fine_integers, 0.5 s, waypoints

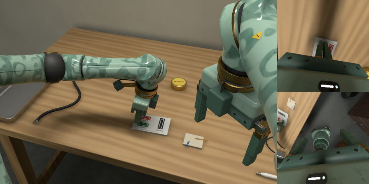R 502 -153 314, 0 0 -100, 0 -100 0, 110. L 549 210 31, -12 13 -98, 72 70 0, 4. Camera 189 -368 692, 41 66 -63, 85 -53 0
50234,-15336,31405,31409,7,-21,11000,54942,21002,3058,-11553,-27411,-1044,422

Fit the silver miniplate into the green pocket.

50229,-15353,31401,31412,6,-15,11000,55013,20983,2863,-12351,-27042,-1133,622
